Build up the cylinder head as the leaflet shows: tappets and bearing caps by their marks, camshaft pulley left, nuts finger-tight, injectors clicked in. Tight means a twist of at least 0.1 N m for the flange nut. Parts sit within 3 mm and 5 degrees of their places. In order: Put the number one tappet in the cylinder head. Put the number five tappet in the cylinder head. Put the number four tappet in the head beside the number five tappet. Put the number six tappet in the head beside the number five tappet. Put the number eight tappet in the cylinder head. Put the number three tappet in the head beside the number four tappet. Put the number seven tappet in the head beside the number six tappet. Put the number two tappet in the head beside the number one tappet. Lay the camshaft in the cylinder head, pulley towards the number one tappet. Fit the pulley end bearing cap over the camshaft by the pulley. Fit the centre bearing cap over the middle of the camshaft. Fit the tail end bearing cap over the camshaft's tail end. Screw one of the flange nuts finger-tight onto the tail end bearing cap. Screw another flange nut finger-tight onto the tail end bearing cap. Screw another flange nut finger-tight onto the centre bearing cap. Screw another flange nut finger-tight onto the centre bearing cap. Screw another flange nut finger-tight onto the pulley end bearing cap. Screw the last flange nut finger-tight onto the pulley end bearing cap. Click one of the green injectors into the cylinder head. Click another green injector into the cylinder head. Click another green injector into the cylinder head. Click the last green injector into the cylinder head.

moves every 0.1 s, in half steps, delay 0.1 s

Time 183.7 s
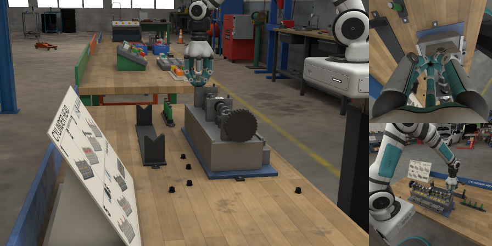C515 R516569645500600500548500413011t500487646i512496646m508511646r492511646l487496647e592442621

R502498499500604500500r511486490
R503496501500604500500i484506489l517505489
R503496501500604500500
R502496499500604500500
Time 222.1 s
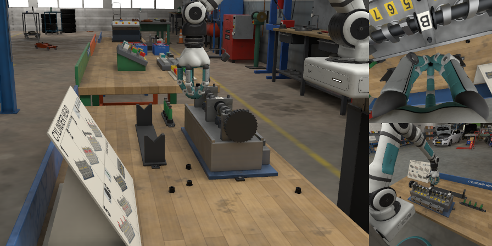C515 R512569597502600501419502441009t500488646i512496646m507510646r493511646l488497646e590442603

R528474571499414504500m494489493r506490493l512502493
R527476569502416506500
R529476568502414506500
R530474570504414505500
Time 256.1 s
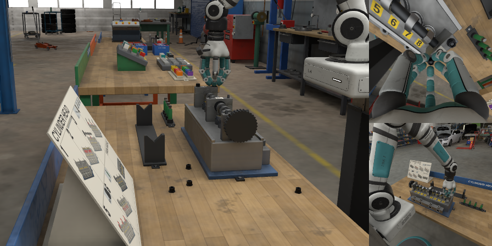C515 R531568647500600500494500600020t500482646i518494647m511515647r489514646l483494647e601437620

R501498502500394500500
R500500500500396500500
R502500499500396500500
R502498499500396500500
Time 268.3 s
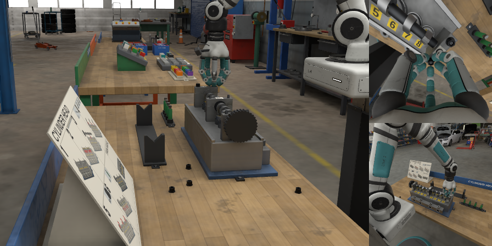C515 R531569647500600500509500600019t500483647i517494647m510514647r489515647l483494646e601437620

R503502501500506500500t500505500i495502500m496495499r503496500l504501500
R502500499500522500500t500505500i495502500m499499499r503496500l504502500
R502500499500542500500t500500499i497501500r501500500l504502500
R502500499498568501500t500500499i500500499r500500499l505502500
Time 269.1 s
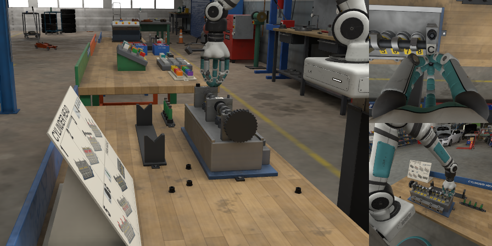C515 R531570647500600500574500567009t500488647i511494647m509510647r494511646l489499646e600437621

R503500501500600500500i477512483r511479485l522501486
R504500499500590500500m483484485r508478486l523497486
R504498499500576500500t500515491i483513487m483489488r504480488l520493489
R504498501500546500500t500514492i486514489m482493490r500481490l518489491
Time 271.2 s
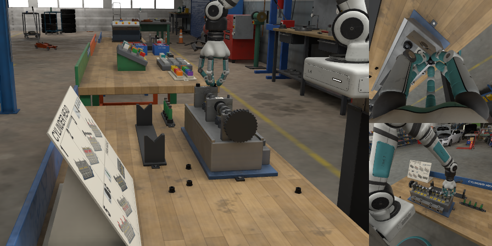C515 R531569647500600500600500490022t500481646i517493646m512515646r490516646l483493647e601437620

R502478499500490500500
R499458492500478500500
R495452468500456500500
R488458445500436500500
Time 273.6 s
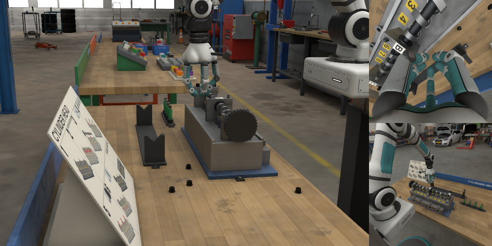C515 R515566582503600501400503492023t500481646i518494646m512515646r489516646l482494647e592441598

R487514447496410499500
R489520447496410499500
R486524445496410499500
R486528445497410499500
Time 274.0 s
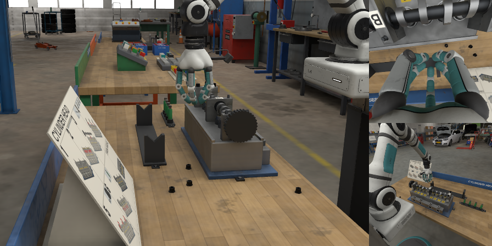C515 R512569570504600501427503431023t500481646i518494646m512515646r489516646l482494647e587445592

R489536447497410499500
R490544448496410499500
R490556455494410500500
R490570461496412499500
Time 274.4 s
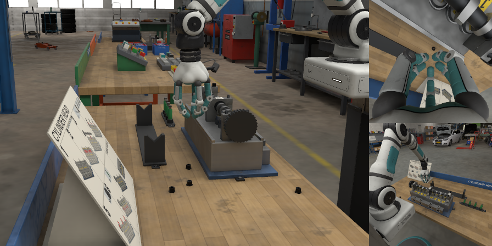C515 R509577558505600501486502401023t500481646i518494646m512515646r489516646l482494647e581451586

R495582474496424499500
R497586486496440499500
R499570498498466501500
R503546501
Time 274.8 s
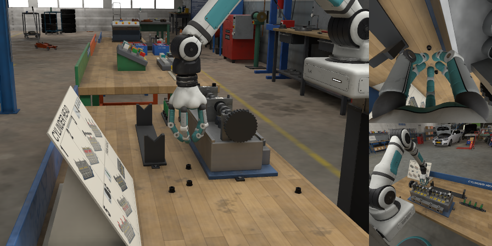C515 R507595551505600501541499409023t500481646i518494646m512515646r489516646l482494647e572462580

R503520501
hold
hold
hold
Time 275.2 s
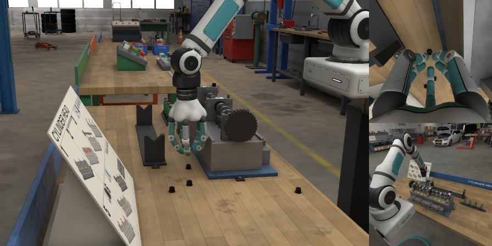C515 R507601551505600501546499411023t500481646i518494646m512515646r489516646l482494647e570466579

hold
hold
R499496504
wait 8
R503514503
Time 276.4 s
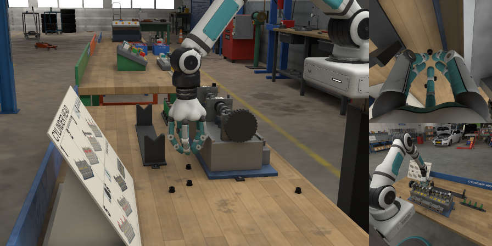C515 R507601551505600501545499411023t500481646i518494646m512515646r489516646l482494647e570466579

R503530503
R503534503
R503532503
R503528503
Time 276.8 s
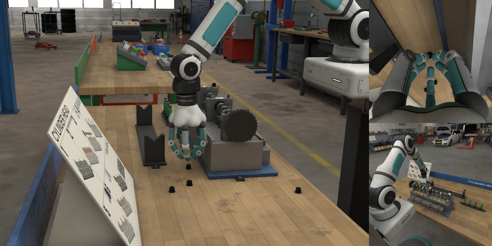C515 R507605551505600501545499411023t500481646i518494646m512515646r489516646l482494647e568469578

R503524503
R501518502
R501514502
R501508502
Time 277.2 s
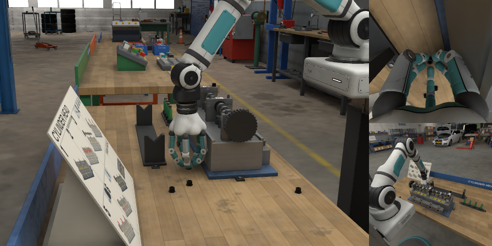C515 R507612552505600501545499411023t500481646i518494646m512515646r489516646l482494647e566472577

hold
hold
Rt500502500i499500500m499499500r501499500l501500500
Rt500505500i495501500m497497500r502496500l504501500
hold
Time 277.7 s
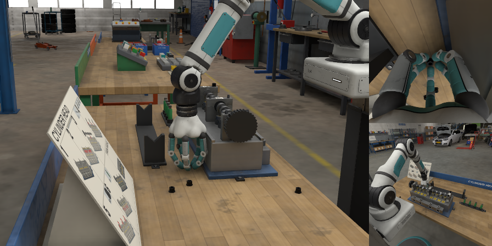C515 R507613552505600501545499411021t500482647i518494647m512515646r489516647l482494646e566473577

Rt500505500i495502500m497496500r503496500l505502500
Rt500505500i495502500m497496500r503496500l505502500
Ri495502500m497496500r503496500l505502500
Rt500502499i497501498m498498498r502497498l503501498
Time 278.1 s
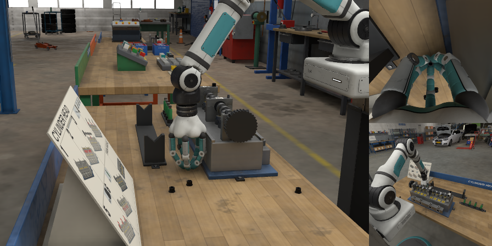C515 R507613552505600501545499411012t500487647i513496647m509511647r492512647l487496647e566473577

Rt500505496i492502494m495493494r505493494l507502494
Rt500509494i488504491m492489491r508488491l512504491
Rt500509494i488504492l513504492
R503494501r508489492l512504493
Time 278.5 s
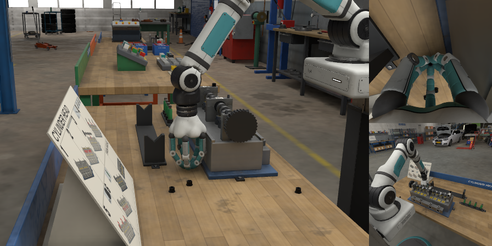C515 R507613552505600501545499411010t500488646i511496645m508510646r492511646l488496646e566473577

R503476501
R501454502i490504494m492491493
R501426502
R502406506499496498500
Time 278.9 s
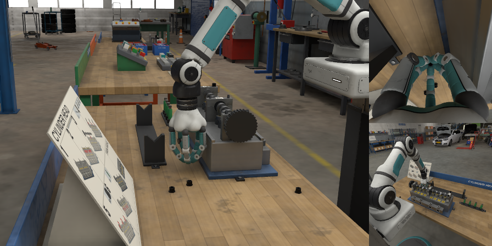C515 R507607551504600501545499411009t500488646i511496645m508510646r492511646l488496646e567470578

R509396518499484498500
R514400533500470500500
R521410552498456501500
R528420564500448500500
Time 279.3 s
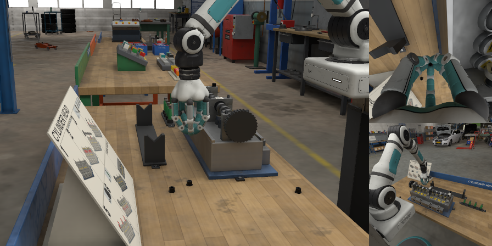C515 R508588555504600501555499417009t500488646i511496645m508510646r492511646l488496646e576457583

R531426574500442500500
R532430576500438500500
R533432579502438499500
R533432579502438499500
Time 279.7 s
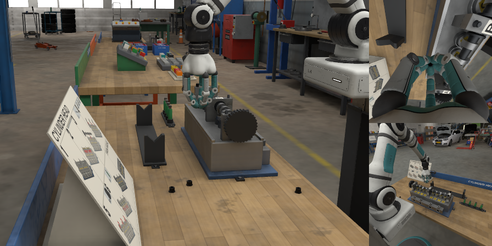C515 R515570572503600502588499452009t500488646i511496645m508510645r492511646l488496646e588444592

R533434579502442499500
R532440578502450499500
R529458568502464499500
R524480553501476497500
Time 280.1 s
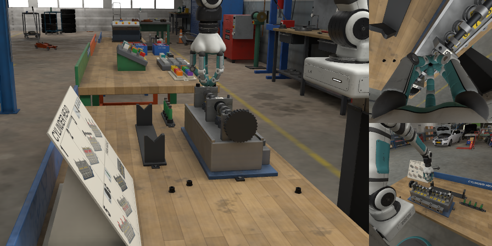C515 R522557588501600504599499489009t500488646i511496645m508510645r492511646l488496646e601436600

R514506531501486497500
R505524513500494500500r508488491l511505493
R501520504
hold
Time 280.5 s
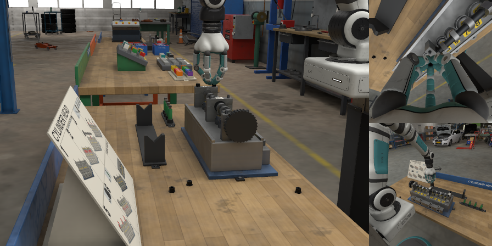C515 R524559594502600504600499499009t500488646i511496645m508510645r492511646l488496646e604435602

hold
hold
hold
hold
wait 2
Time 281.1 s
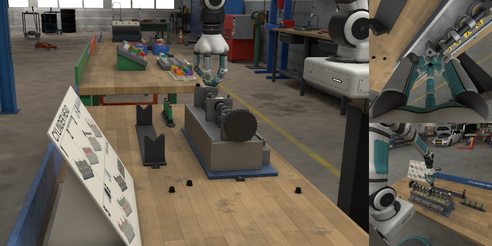C515 R524559594502600505600499498009t500488646i511496645m508510645r492511646l488496646e604435602

hold
R499512504
R498526507i491505495m492492494r508488492
R498532505
R501530504
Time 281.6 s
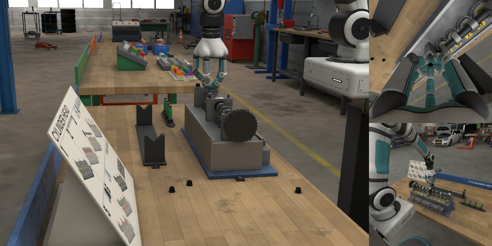C515 R524562594502600505600498498009t500488646i511496646m508510646r492511646l488496645e602436602

R503522501
R503514501
R503510501
R501506502
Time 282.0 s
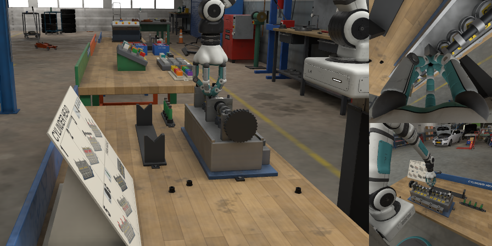C515 R524567594502600505600498498010t500489645i511497646m507510646r492511646l488496645e598437602

R501502502500506500500
R501498504501518502500
R501498504499538503500
R501498504499558503500
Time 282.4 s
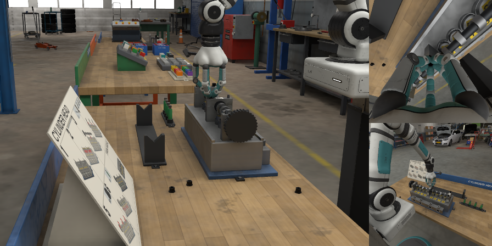C515 R524568594501600505599499489010t500489645i511497646m508510646r492511646l488496645e598437602

R503498503499584504500
R503498503499602504500
R503498503499610504500
R503498503498612505500
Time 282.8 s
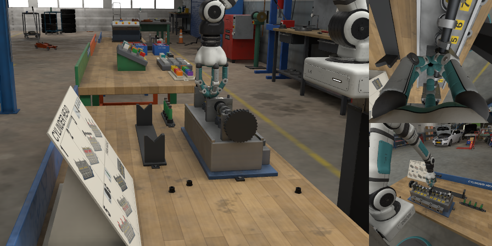C515 R524568594501600503573501431010t500489645i511497646m508510646r492511646l488496645e598437602

R505498502497612503500
R505498502497612503500
R503498503498610501500
R504498501498608501500
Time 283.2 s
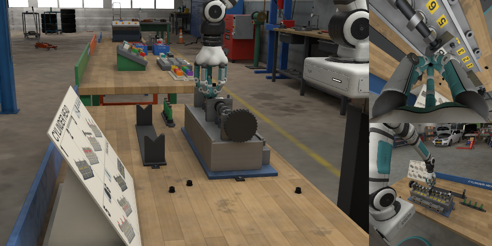C515 R524568594500600501498501400010t500489645i511497646m507510646r492511646l488496646e599437603

R503498501498606501500t499508496i491504494m491491493r510488491
R503498501498606501500
R503498501500608500500
R503498501500608500500
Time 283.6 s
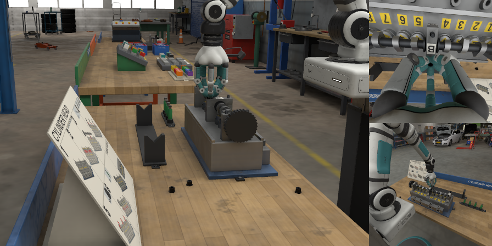C515 R524569594500600500428500431010t500489646i511497646m508510646r492511646l488496645e599437603

R502498499500606500500
R503498501500606500500
R503498501500606500500
R501498502498606501500
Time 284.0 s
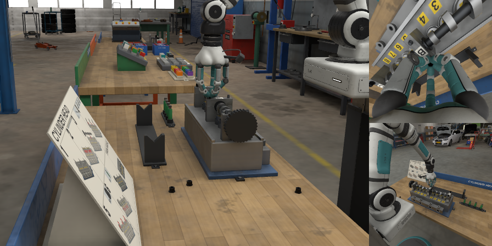C515 R524569594500600500400500503010t500489646i511497646m508510646r492511646l488497645e599437603

R501498502498608501500
R501496502500608500500
R501498502500606500500
R501498502500606500500
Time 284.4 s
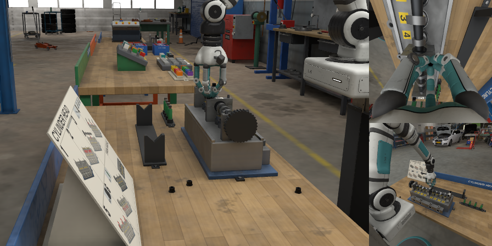C515 R524569594500600500425500566010t500489646i511496646m508510646r492511646l488496645e599437603

R501496502500608500500t499508496i491504495r509487491l512503494
R501498502500608500500
R501498502498606501500
R503496503498606501500
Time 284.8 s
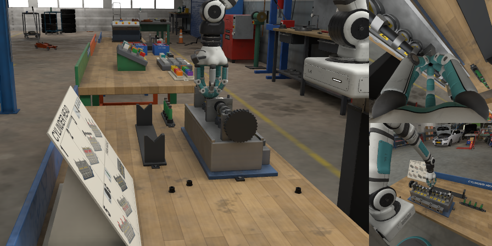C515 R524569594500600500505500600010t500489646i511496646m508510646r492511646l488496646e598437603

R503498503500606500500
R503498501500606500500t499508495r509486490l511504493
R503496501500606500500
R503498503500606500500
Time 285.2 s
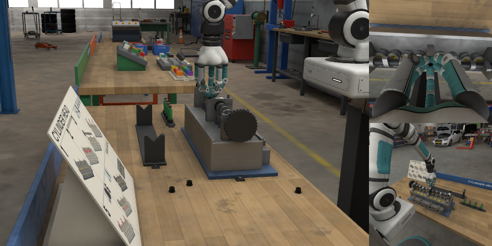C515 R524569594500600500574500567009t500488646i511496646m508510646r492511646l488496646e599437603

R503498503500576500500
R503496501500534500500
hold
hold
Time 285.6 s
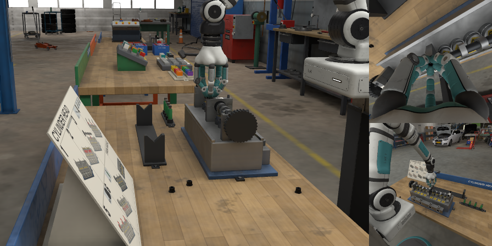C515 R524569594500600500596500529009t500488646i511496646m508510646r492511646l488496646e599437603

R503496501500502500500t499508495i492504495m492493494r508488491
R503496501500504500500t500503498i496502498m496497497r504495496l505502497
R503496501500498500500t500499500i501500500m500501500r500501500l499500500
R503496501500486500500
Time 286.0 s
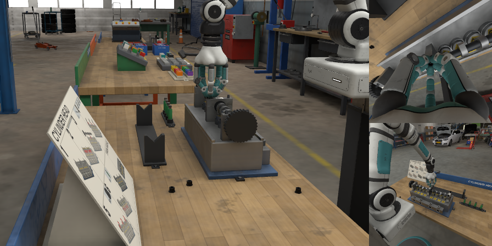C515 R524569594500600500596500527011t500488646i512496646m508511646r492511646l488496646e599437603

R503494501500458500500m500501500r499500500
R503494501500430500500t500499500i501500500r499500500l499500500
R501494502500410500500t500498500i501499500m501501500r499501500l498500500
R501496504500398500500t500497499i503499499m502502499r498503499l497499499
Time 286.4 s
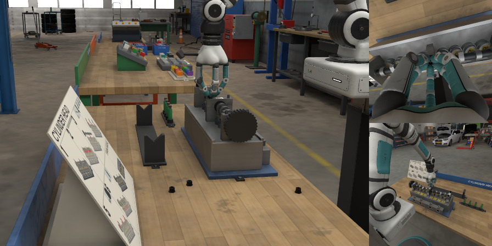C515 R524568594500600500579500561014t500485647i514496647m508512646r491512646l486495646e599437603

R503496503500394500500i502499499m502502500r499502500
R503498501500396500500t500498500i502499500m501501500l499499500
R503498501500396500500m501501501l499500501
R501498502500394500500i501500501l499500501
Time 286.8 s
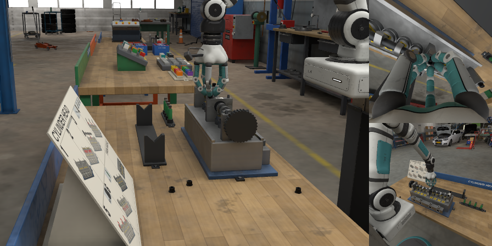C515 R524567594500600500514500599019t500483646i516495646m510513646r489514646l484494646e599436603

R501498502500394500500r500501500
R501498502500396500500i501500500m500501500
R503498501500396500500
R503498501500394500500
